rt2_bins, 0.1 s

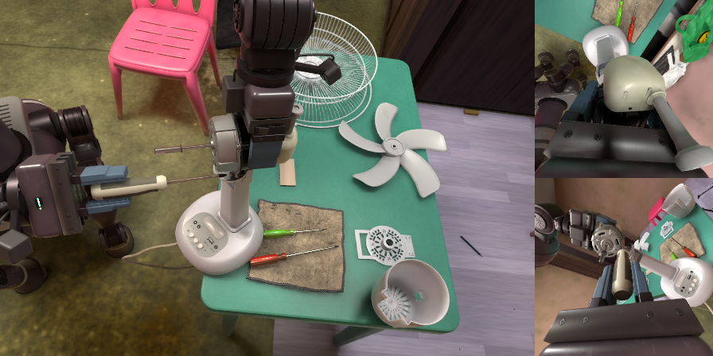R 519 326 1028, 22 97 -5, 62 -18 -76, 25. L 531 517 1054, 20 -14 -97, 96 -19 22, 74. Camera 788 368 1447, -42 30 -86, 43 90 10

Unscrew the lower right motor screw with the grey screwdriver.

0 128 128 128 128 128 128 255 128 128 128 128 128 128 79
